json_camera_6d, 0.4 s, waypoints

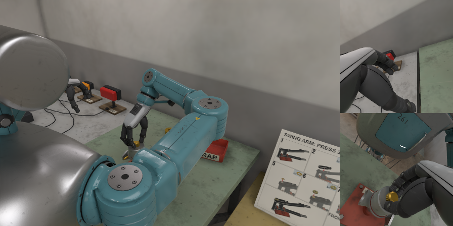R -116 101 841, 0 88 47, -72 33 -61, 20, tips 16 28 124, 23 64 126, 4 63 126. L -350 -42 967, 28 78 56, -18 62 -77, 76, tips 15 -1 125, 21 -92 125, 4 -92 125. Base. Camera 1460, 1 -88 -47
{"right": {"position": [-0.116, 0.101, 0.841], "rotation": [0.689, 0.342, -0.639, -0.725, 0.326, -0.607], "gripper": 0.020, "thumb": [0.016, 0.028, 0.124], "index": [0.023, 0.064, 0.126], "middle": [0.004, 0.063, 0.126]}, "left": {"position": [-0.350, -0.042, 0.967], "rotation": [0.943, -0.119, -0.312, -0.176, 0.617, -0.767], "gripper": 0.076, "thumb": [0.015, -0.001, 0.125], "index": [0.021, -0.092, 0.125], "middle": [0.004, -0.092, 0.125]}, "base": [0.000, 0.000, 0.000]}

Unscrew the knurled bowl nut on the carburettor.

{"right": {"position": [-0.117, 0.102, 0.841], "rotation": [-0.151, 0.461, -0.874, -0.989, -0.073, 0.132], "gripper": 0.034, "thumb": [0.016, 0.024, 0.124], "index": [0.021, 0.072, 0.125], "middle": [0.005, 0.072, 0.125]}, "left": {"position": [-0.350, -0.042, 0.968], "rotation": [0.943, -0.118, -0.311, -0.176, 0.616, -0.768], "gripper": 0.076, "thumb": [0.015, -0.001, 0.125], "index": [0.021, -0.092, 0.125], "middle": [0.004, -0.092, 0.125]}, "base": [0.000, 0.000, 0.000]}
